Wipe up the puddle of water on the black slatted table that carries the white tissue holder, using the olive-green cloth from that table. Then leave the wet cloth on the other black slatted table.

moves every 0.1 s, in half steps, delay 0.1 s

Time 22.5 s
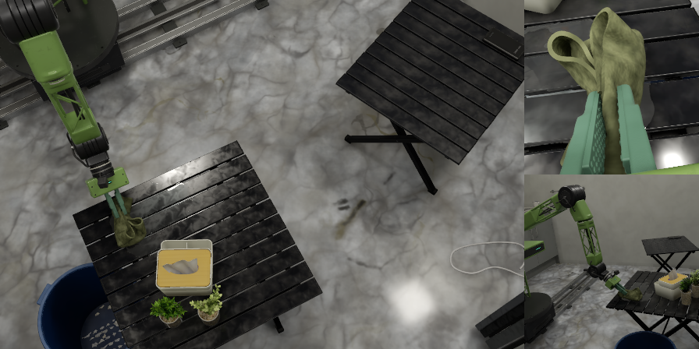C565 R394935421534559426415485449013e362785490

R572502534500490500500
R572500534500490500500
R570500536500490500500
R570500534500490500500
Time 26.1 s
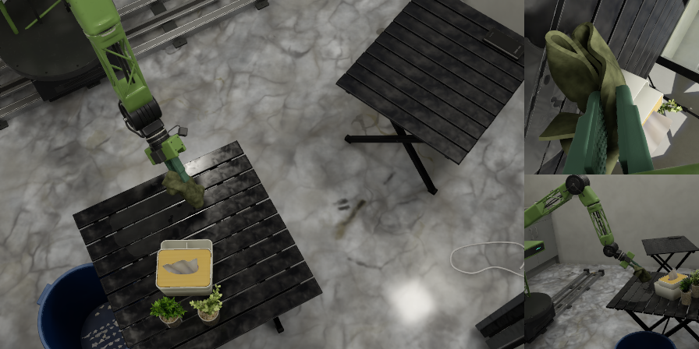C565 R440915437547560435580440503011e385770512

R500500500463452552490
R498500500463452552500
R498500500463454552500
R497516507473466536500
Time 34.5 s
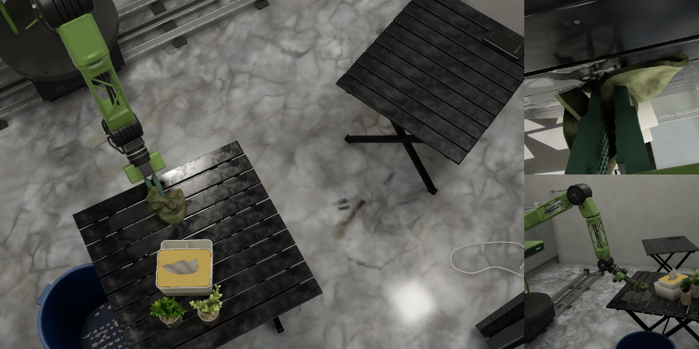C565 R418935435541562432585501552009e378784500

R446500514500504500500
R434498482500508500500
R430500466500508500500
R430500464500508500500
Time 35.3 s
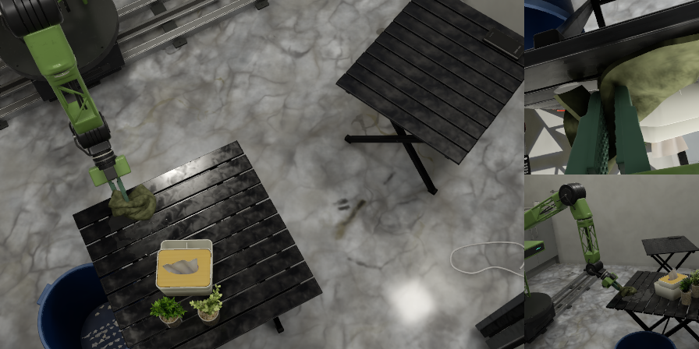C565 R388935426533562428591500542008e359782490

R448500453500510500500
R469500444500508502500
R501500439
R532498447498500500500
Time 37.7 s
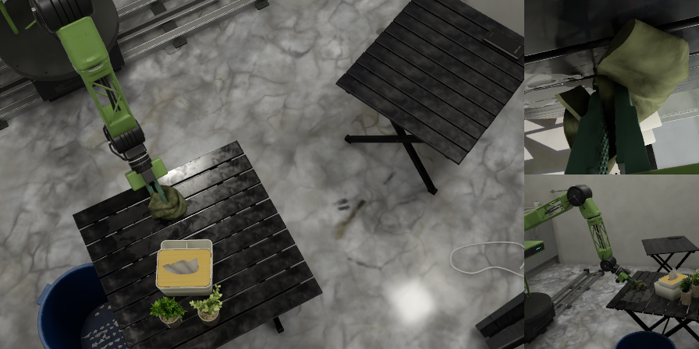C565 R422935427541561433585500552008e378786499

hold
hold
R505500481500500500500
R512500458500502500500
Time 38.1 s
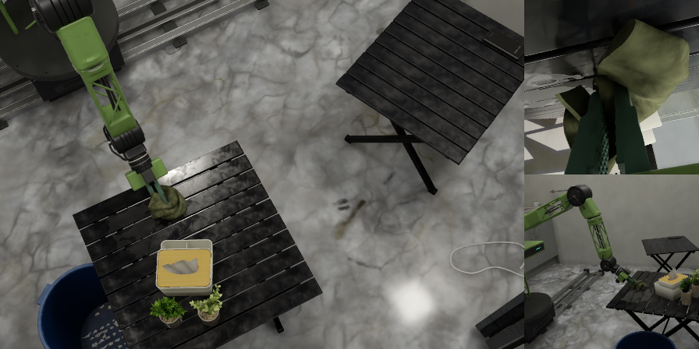C565 R422935425541561432585500552008e378786498

R507500440
R494498434500504500500
R469498442500506500500
R447500456498508500500
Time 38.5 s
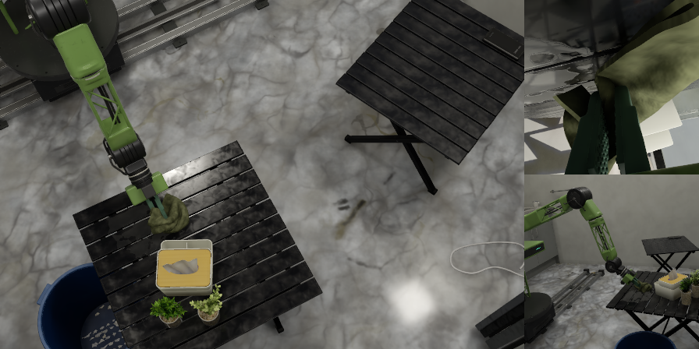C565 R420935412539562431587500549008e374790495

R433500462498508500500
R432500464500508500500
R432498466500508500500
R432500468500510500500
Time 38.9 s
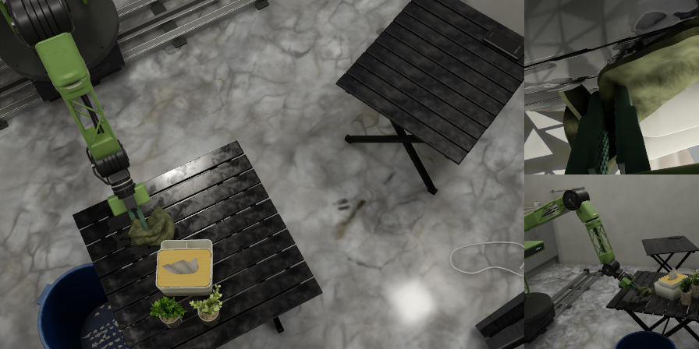C565 R405935404534561429590500544008e364790490

R429500472500510500500
R431500482500508500500
R437500510500506500500
R447500540500506502500
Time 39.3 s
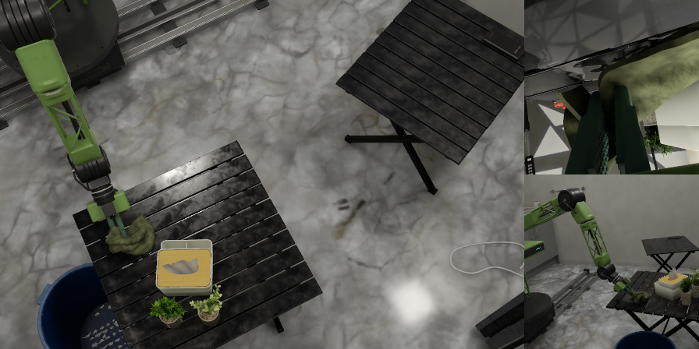C565 R390935401531561427592500539008e355789486

R456498555
R459500561
R463502564500502500500
R475502564
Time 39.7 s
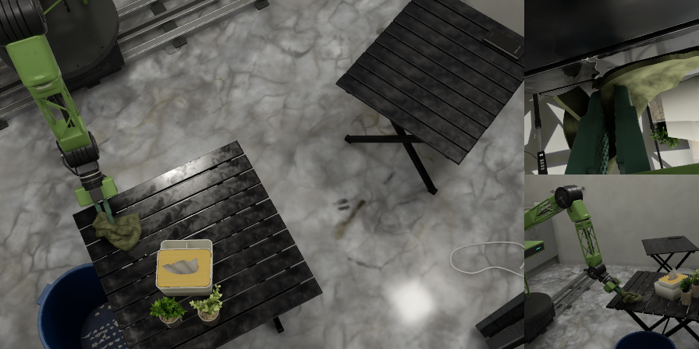C565 R381935414529561426593501537008e353784487

R509500557500498500500
R544500548500494500500
R563502541500492500500
R568502536500490500500
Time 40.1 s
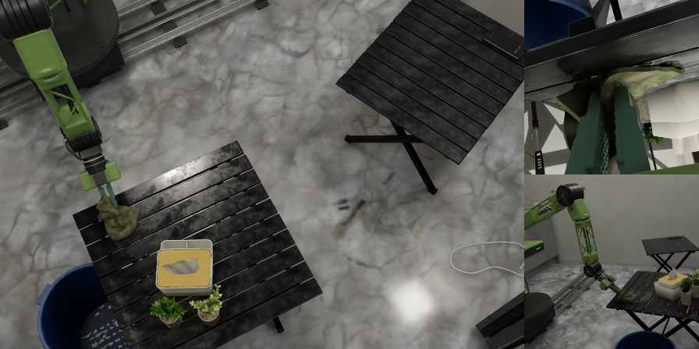C565 R388935426532561427591501540008e360783491

R568500534502490500500
R568500536502490500500
R568500536500488500500
R570500532500488500500
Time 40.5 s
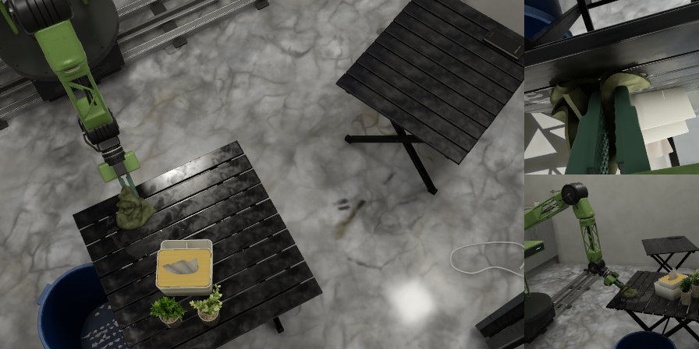C565 R403935434537562430588501547008e370782496

R569500514500490498500
R563500490500492500500
R545502463500496500500
R521498440500500500500
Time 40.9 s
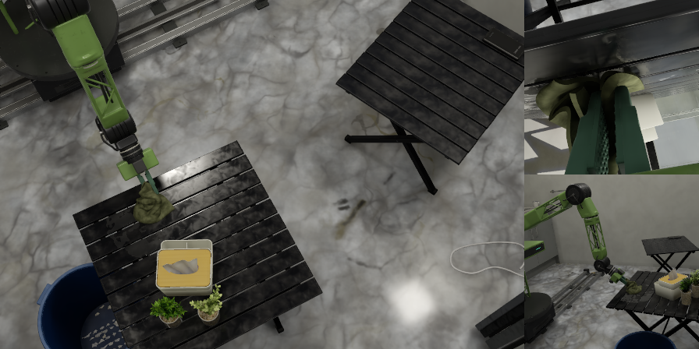C565 R417935432540561432586501552008e377784499

R488500435500506500500
R461498443500508500500
R444500452500508500500
R437500455500508500500
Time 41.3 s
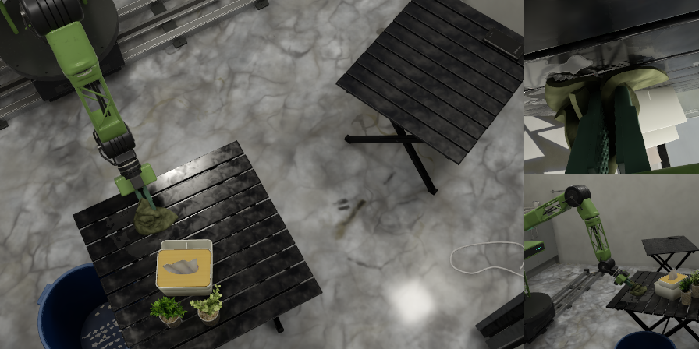C565 R410935419537562430588500547008e370786494

R437500457500508500500
R437500457500510500500
R437500457500510500500
R435500459498510500500
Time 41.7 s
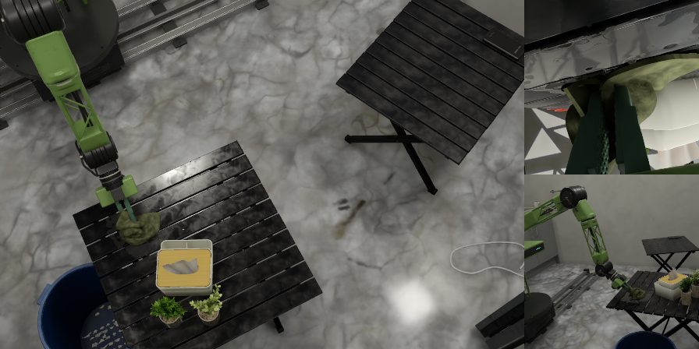C565 R396935409532562428591500541008e360787489

R434500480498508500500
R438500505500508500500
R453498536
R474500557
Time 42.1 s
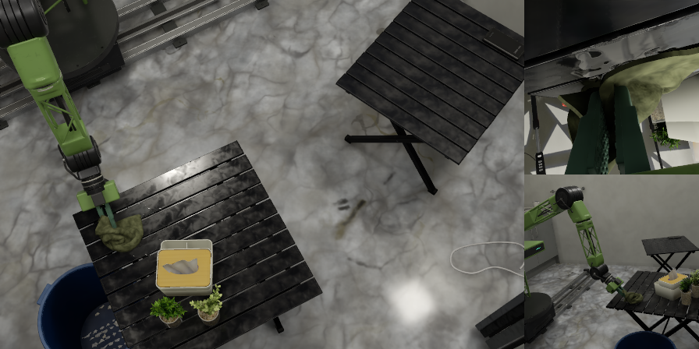C565 R383935410529561427593500537008e353785487

R511500557500496500500
R546500548500492500500
R563500541500492500500
R568500536500492500500
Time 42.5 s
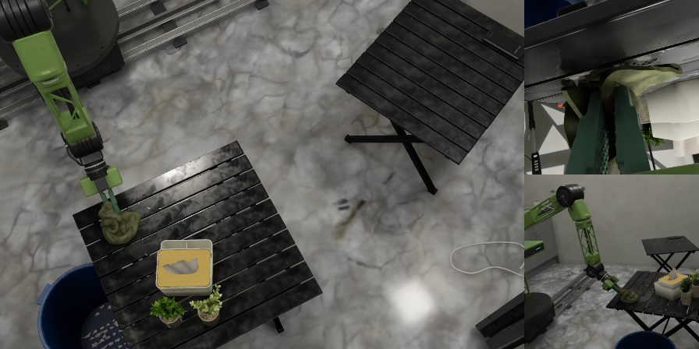C565 R390935421532561428591500541008e359784490

R568500534500492500500
R570500534500490500500
R570500534500490500500
R570502534500490500500
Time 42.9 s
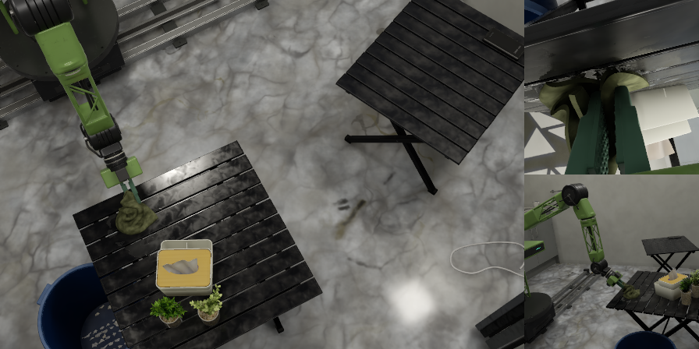C565 R405935429537561430588501547008e370784495

R570500534500488500500
R568500532502488500500
R568500534502490500500
R568500532500490500500
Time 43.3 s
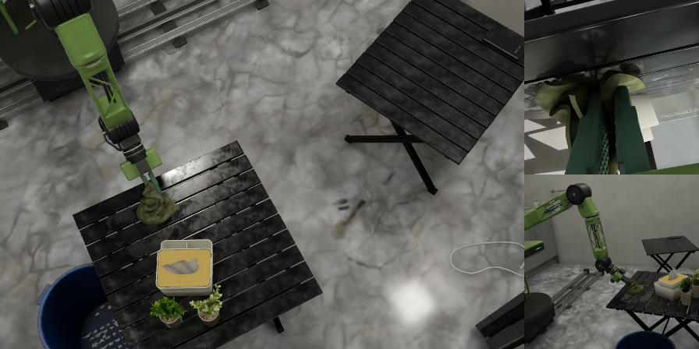C565 R421935437542562434584500554008e380784501

R561500529500490500500
R546500523500492500500
R526500514
hold
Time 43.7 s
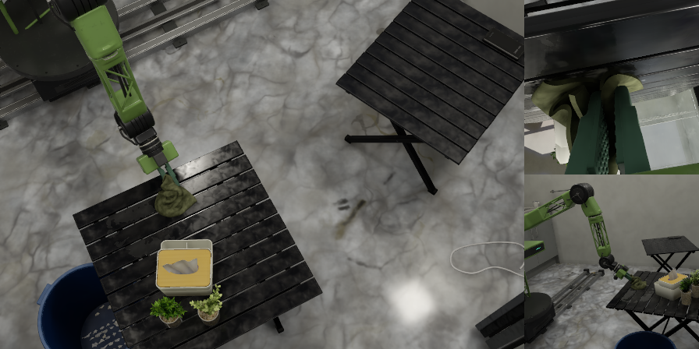C565 R431935442545562435582501558008e386784505

hold
hold
R478500499500502500500
R453500497500504500500
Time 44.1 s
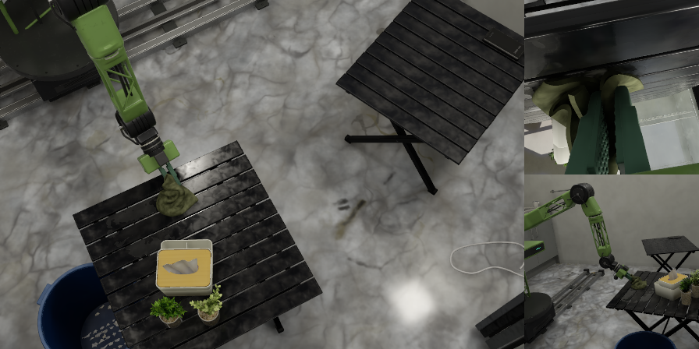C565 R429936442545562435582501557008e386784505

R436498492500506500500
R426500489500508500500
R422500481500510500500
R423500471500512500500
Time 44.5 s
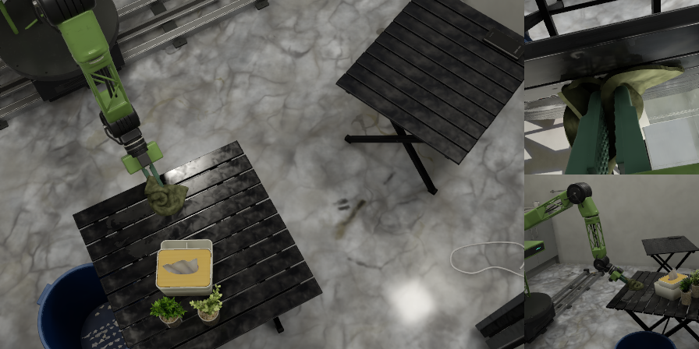C565 R413935439541562433585500552008e377783499

R426500465500512500500
R428500462500514500500
R428500462498514500500
R428500462498514502500
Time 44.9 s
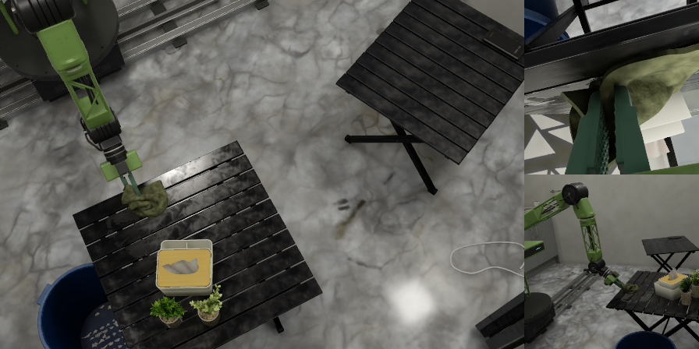C565 R397935431535561429590500544008e366783494

R426500463500514502500
R428498462500514500500
R428498462500514500500
R431500460500512500500
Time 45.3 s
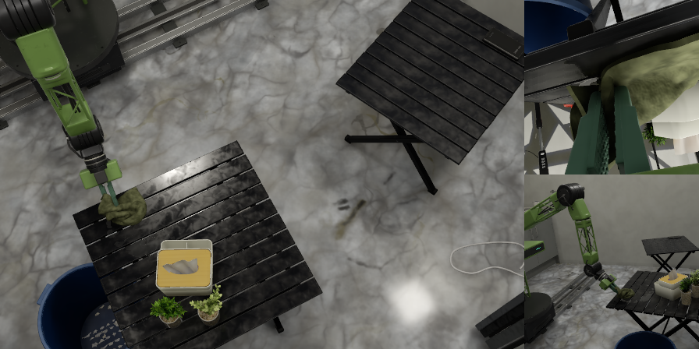C565 R381935422527561426594501535008e355783489

R452500449500510500500
R478500437
R510498434
R532500434500498500500
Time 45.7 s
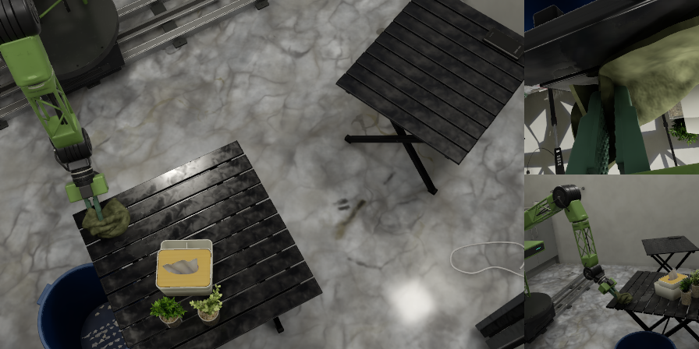C565 R375935409524562425595500531008e350785486

R550500440500494500500
R557500449498492500500
R568500467498492500500
R575500489500492500500
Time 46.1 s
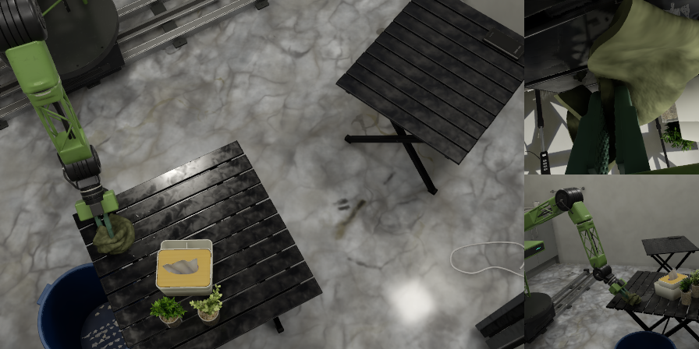C565 R388935398528561426593501536008e354789486

R575498513500490500500
R573500529500488498500
R574500535500490498500
R572500538500492500500
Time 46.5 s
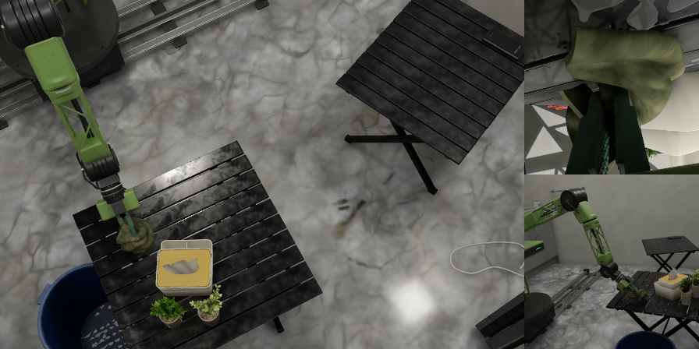C565 R405935403534561428590500543008e364790490

R572500538500490500500
R572500536500490500500
R572502536500490500500
R571502540500490500500
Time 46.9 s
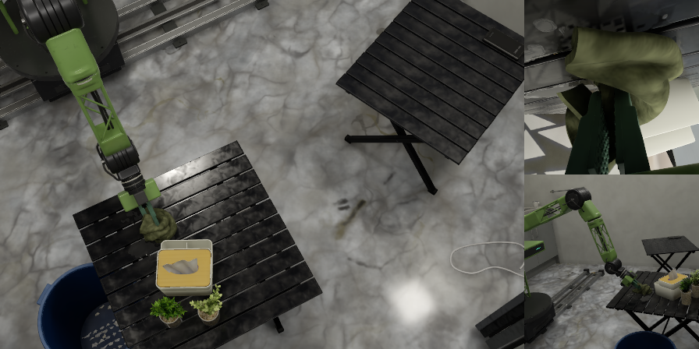C565 R421935411538561431587501549008e374790495

R553500544502492500500
R529500544502494500500
R483500519500498500500
R446500490500504500500
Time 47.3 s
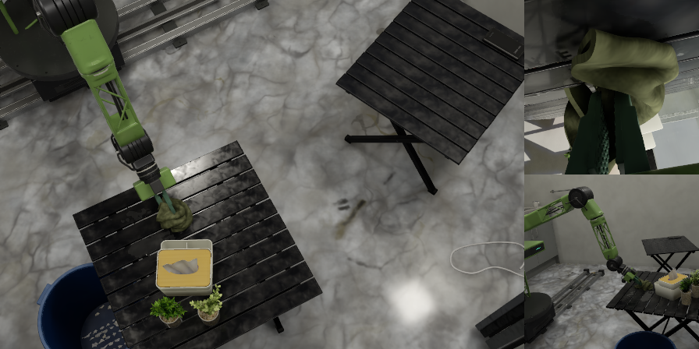C565 R426935419541561432585501552008e379789498

R427498473500508500500
R426498465500510500500
R428500462500510500500
R428500462500508500500
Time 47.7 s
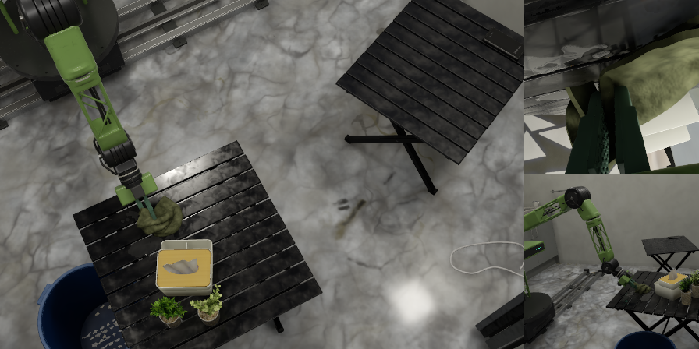C565 R410935412536562430589500546008e369788493

R428500462500508500500
R428498462498510500500
R426498465498510500500
R425500475500510500500
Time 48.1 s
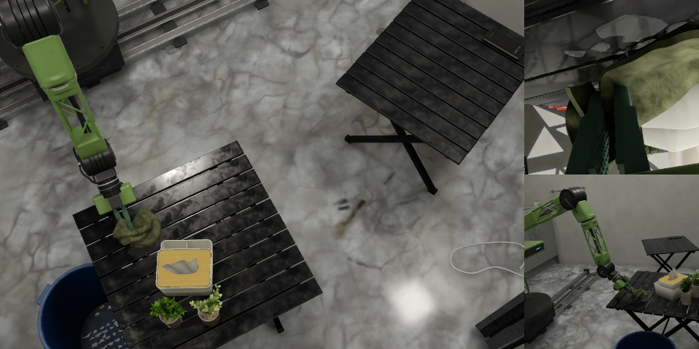C565 R394935404532561427592500540008e358788487

R427500499500512500500
R431500527500512502500
R438500546500510502500
R446502557500506500500
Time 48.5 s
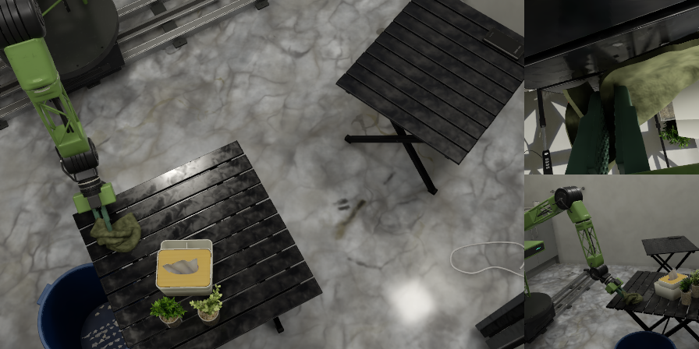C565 R379935408526561425594501533008e351785486

R459502565
R476500568
R508500566500496500500
R539502559500492500500
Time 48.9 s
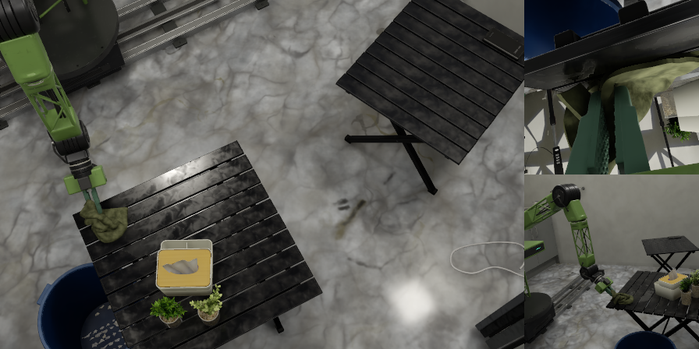C565 R374935423526561425594500534008e351782487

R560502550500490502500
R571500540500490502500
R572500538502490500500
R572502536502488498500
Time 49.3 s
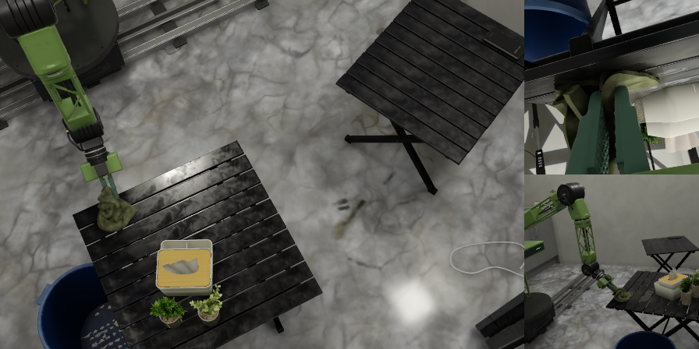C565 R389935433531561428591501540008e362782492

R574502535500486500500
R574502537500486500500
R574498537500488500500
R572500538500488500500
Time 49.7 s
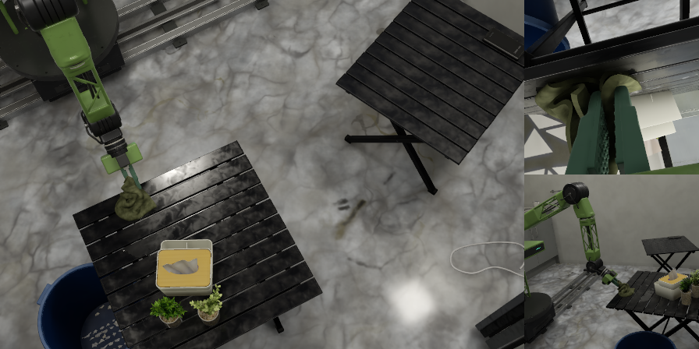C565 R405935441538561431587501549008e373782498

R572500538500488500500
R570500536502488498500
R563500531502488498500
R548500523500492500500
